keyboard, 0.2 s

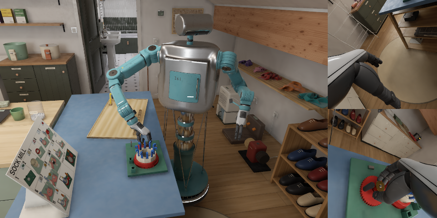R -106 739 1015, -1 100 0, 89 0 -45, 27, tips 15 25 124, 24 67 125, 7 67 124. L 455 704 1093, 2 99 15, 29 -14 94, 96, tips 15 12 123, 21 -106 124, 4 -106 125. Base. Camera 794, 1 45 89, 100 -1 0

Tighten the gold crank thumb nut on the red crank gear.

R> q20
